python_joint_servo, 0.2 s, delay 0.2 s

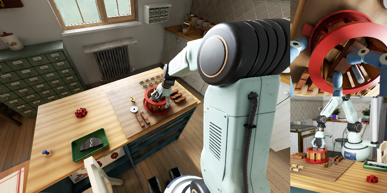R joints 11 18 108 11 36 -31, 477 -77 110, 18 5 -98, 97 19 18, 64, tips 0 -69 147, 23 11 131, -23 11 131. Torso joints 237. Base. Camera 50 184 664, 64 -22 -73, -33 -94 0
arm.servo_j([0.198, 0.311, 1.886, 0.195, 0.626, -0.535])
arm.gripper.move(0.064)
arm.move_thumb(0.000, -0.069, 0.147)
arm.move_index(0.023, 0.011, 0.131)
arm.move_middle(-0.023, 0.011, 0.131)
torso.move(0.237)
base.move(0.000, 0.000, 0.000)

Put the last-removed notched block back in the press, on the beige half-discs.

arm.servo_j([0.197, 0.382, 1.912, 0.231, 0.529, -0.577])
arm.gripper.move(0.049)
arm.move_index(0.019, 0.011, 0.129)
arm.move_middle(-0.019, 0.011, 0.129)
